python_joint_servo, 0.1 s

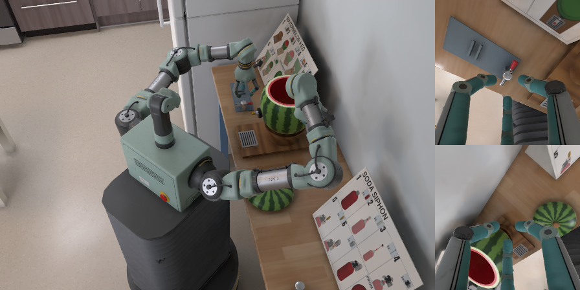R joints 142 58 -102 111 -120 132 34, 419 -339 1110, 32 -11 -94, -80 50 -33, 33, tips 0 -25 146, 21 12 146, -21 12 146. L joints 96 17 -82 72 -132 125 -60, 581 88 904, 0 0 -100, 32 -95 0, 43, tips 0 29 146, 25 -15 146, -26 -15 146. Torso joints 225. Base. Camera -602 -810 2286, 48 44 -76, 65 -76 -3
right.servo_j([2.482, 1.010, -1.778, 1.930, -2.099, 2.302, 0.585])
right.gripper.move(0.033)
right.move_thumb(0.000, -0.025, 0.146)
right.move_index(0.021, 0.012, 0.146)
right.move_middle(-0.021, 0.012, 0.146)
left.servo_j([1.672, 0.302, -1.438, 1.257, -2.296, 2.178, -1.040])
left.gripper.move(0.043)
left.move_thumb(0.000, 0.029, 0.146)
left.move_index(0.025, -0.015, 0.146)
left.move_middle(-0.026, -0.015, 0.146)
torso.move(0.225)
base.move(0.000, 0.000, 0.000)

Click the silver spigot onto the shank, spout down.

right.servo_j([2.483, 1.009, -1.778, 1.929, -2.099, 2.302, 0.585])
right.move_thumb(0.000, -0.024, 0.146)
right.move_middle(-0.022, 0.012, 0.146)
left.servo_j([1.626, 0.312, -1.432, 1.288, -2.308, 2.153, -1.010])
left.move_index(0.026, -0.015, 0.146)
